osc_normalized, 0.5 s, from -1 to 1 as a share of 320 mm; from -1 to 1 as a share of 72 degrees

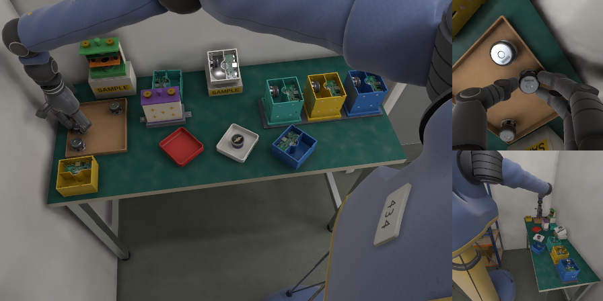R 948 -394 38, 1 -1 -100, 95 -32 1, 29, tips 0 -26 176, 15 26 177, -15 26 177. Base. Camera 286 126 980, 15 -50 -85, -96 -27 -1

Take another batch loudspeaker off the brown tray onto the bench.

[-0.075, 0.026, 0.096, 0.001, 0.000, 0.182, 0.81, 0.000, 0.003, -0.001, 0.000, -0.003, -0.001, 0.000, 0.000, 0.000, 0.000, 0.000, 0.000]
